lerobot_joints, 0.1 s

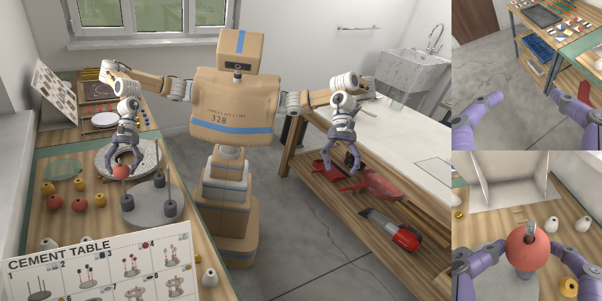R joints 136 60 -120 113 -53 -13 -137, 545 -350 1004, 76 11 -64, 14 -99 0, 49, tips 0 -32 145, 0 33 146. L joints 152 57 -116 110 -71 -1 -129, 511 375 1105, 77 -1 -64, -1 -100 0, 60, tips 0 38 146, 0 -38 146. Torso joints 381. Base. Camera 1224 22 1634, -81 -3 -59, -10 99 8
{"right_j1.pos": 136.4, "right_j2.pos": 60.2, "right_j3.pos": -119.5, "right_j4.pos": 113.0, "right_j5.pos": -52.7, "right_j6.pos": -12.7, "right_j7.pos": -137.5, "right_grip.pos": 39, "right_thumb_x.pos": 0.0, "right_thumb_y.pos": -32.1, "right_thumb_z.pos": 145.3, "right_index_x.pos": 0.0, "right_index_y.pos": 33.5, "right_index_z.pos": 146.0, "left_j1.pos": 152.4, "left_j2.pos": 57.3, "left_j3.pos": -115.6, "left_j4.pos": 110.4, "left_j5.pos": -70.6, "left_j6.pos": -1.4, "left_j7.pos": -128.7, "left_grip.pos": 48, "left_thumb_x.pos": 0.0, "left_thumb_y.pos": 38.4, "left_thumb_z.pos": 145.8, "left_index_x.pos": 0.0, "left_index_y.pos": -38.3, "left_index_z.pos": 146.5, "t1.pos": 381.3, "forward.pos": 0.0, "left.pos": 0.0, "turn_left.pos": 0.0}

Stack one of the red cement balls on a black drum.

{"right_j1.pos": 130.6, "right_j2.pos": 62.1, "right_j3.pos": -120.8, "right_j4.pos": 114.7, "right_j5.pos": -47.5, "right_j6.pos": -17.9, "right_j7.pos": -140.0, "right_grip.pos": 27, "right_thumb_x.pos": 0.0, "right_thumb_y.pos": -10.2, "right_thumb_z.pos": 138.5, "right_index_x.pos": 0.0, "right_index_y.pos": 0.6, "right_index_z.pos": 135.1, "left_j1.pos": 152.4, "left_j2.pos": 57.3, "left_j3.pos": -115.6, "left_j4.pos": 110.4, "left_j5.pos": -70.6, "left_j6.pos": -1.4, "left_j7.pos": -128.7, "left_grip.pos": 48, "left_thumb_x.pos": 0.0, "left_thumb_y.pos": 39.2, "left_thumb_z.pos": 145.8, "left_index_x.pos": 0.0, "left_index_y.pos": -38.9, "left_index_z.pos": 146.4, "t1.pos": 381.3, "forward.pos": -0.1, "left.pos": 0.0, "turn_left.pos": 0.0}
